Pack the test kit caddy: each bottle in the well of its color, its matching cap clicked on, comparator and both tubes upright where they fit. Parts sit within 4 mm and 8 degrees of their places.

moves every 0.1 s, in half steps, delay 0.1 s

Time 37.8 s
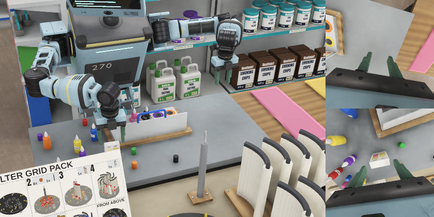C533 R455763587500600500596500527076e383713616 L570746678500600500594500535044e582706752

R500498500
hold
hold
R500508500
R500516500
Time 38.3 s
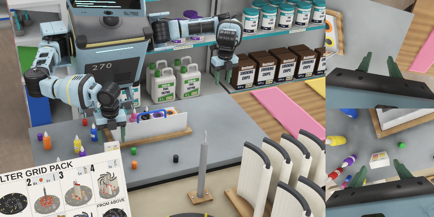C533 R455764587500600500596500527076e383714616 L570746678500600500594500535044e582706752

R500528500
R498536499500500500494
R498532499
R500518500500500500494
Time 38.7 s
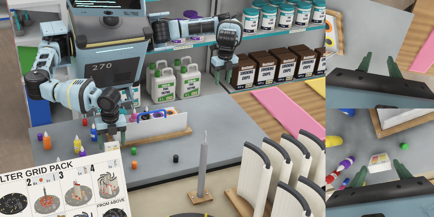C533 R454770586500600500596500527070e383717616 L570746677500600500594500535044e582706752

R502508501500500500494
R500504500500500500494
hold
R500500500500500500494
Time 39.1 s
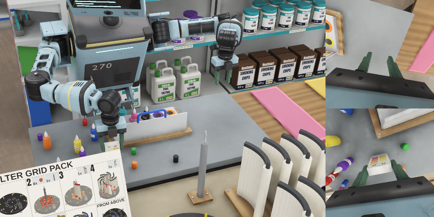C533 R454771586500600500596500527063e383717616 L570746678500600500594500535044e582706752

hold
R500500500500500500494
hold
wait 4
R500490500
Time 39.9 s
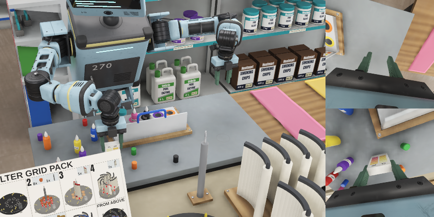C533 R454771586500600500596500527058e383717616 L570746678500600500594500535044e582706752

R499478502
R501454508
R503432517500498500500e503460500
R507418532
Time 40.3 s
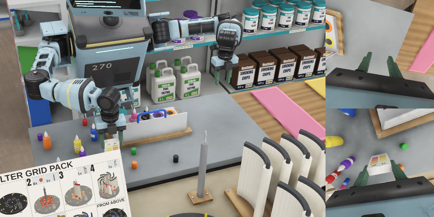C533 R454766587500600500596500527058e383715616 L570746677500600500594500535044e582706752

R508418547500498500500
R508420555500496500500
R508424557502496501500
R511440567502496501500
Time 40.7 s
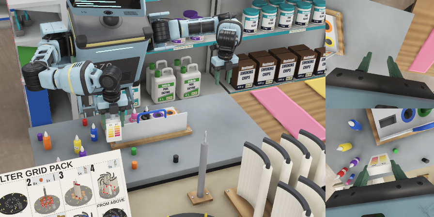C533 R456749596500600500596500529058e382706616 L570746678500600500594500535044e582706753

R513462578500494500500
R514486584500494500500
R515512582500496500500
R512544565500496500500e508512499
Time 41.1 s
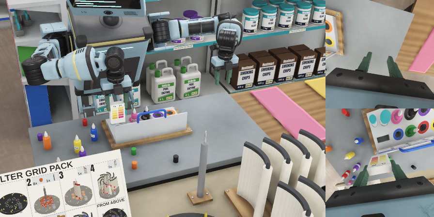C533 R459740612500600500595500532058e384701617 L570746678500600500594500535044e582706752

R508568547
R505578531502498501500
R504576522
R504552512
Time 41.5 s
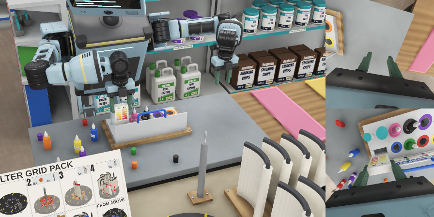C533 R461755624500600500594500535058e385709616 L570746677500600500594500535044e582706752

R501526506
R499510502
R500502500
hold
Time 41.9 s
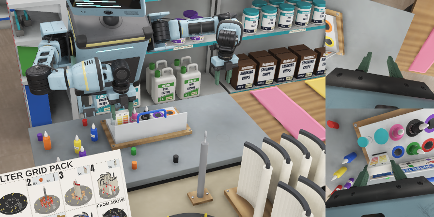C533 R461760626500600500594500535058e385711616 L570746678500600500594500535044e582706753

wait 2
R500502500
R500508500
R500518500500502500500
R501526498
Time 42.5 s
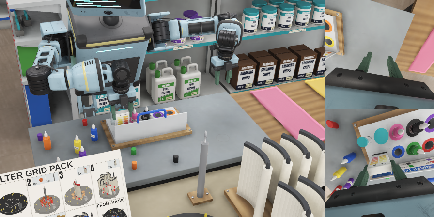C533 R462761626500600500594500535058e385711616 L570746678500600500594500535044e582706753

R501532498
R500536500
R500530500
R500520500
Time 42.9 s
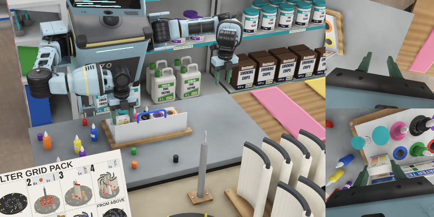C533 R462769626499600500594500534058e385716616 L570746678500600500594500535044e582706753

hold
R500502500500500500510
hold
hold
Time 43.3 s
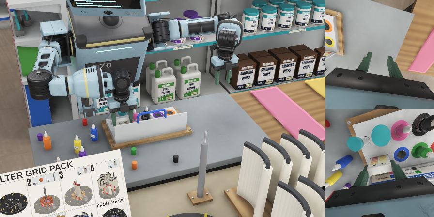C533 R462770626500600500594500534068e385716616 L570746678500600500594500535044e582706753

hold
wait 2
R500488500
R498472499
R495446494
